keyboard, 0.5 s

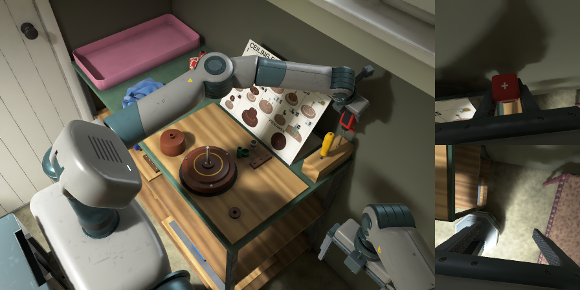R 298 831 301, 0 100 0, 62 0 -79, 128. L 449 843 845, 46 81 36, 61 0 -79, 42. Base. Camera 1075, 0 76 64, 100 0 0

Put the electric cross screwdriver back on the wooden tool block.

L> f21 w1 l1 x10
